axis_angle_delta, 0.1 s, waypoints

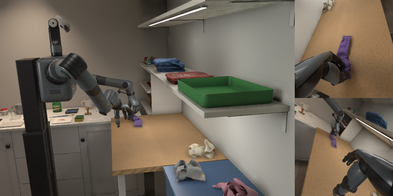R 401 -116 991, 9 14 -99, 58 80 17, 80, tips 17 -2 124, 28 95 124, 6 95 125, -17 95 121. L 491 414 889, -22 27 -94, -59 73 35, 0, tips 19 -49 119, 25 -65 123, 6 -57 125, -13 -57 121. Base. Camera 336 -1633 1463, 14 97 -22, 99 -15 -4

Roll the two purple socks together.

right position: 0.0 0.0 0.0; rotation: 0.49 -0.79 -0.37 0.1; gripper: 8.0; thumb: 0.0 0.0 0.0; index: 0.0 -0.1 0.1; middle: 0.0 0.0 0.0; ring: 0.0 0.0 0.0
left position: 0.0 -0.1 0.0; rotation: 0.76 0.65 -0.02 0.7; thumb: 0.2 -1.7 -0.9; index: -0.1 1.2 -0.4; middle: 0.0 0.9 -0.5; ring: 0.0 -0.1 0.0
base: 0.0 0.0 0.0
